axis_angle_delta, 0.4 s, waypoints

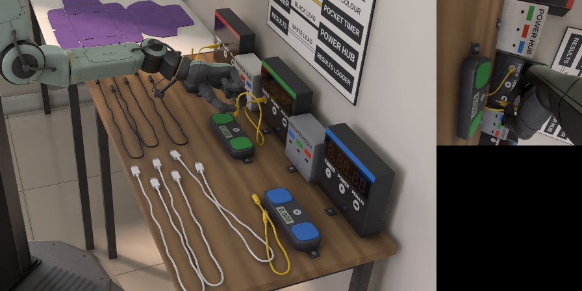R 495 358 870, 85 -31 -43, 36 93 2, 0, tips 22 43 128, 25 67 131, 8 54 76, -13 52 67. Base. Camera 1005 -902 1702, -34 75 -57, 90 43 4

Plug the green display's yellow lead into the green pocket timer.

position: 0.4 -0.2 0.0; rotation: -0.42 -0.90 0.09 2.5; gripper: 0.0; thumb: 0.2 1.7 -1.0; index: 0.4 -1.8 -1.2; middle: 0.0 0.1 -0.3; ring: -0.1 0.1 -0.3
base: 0.0 0.0 0.0
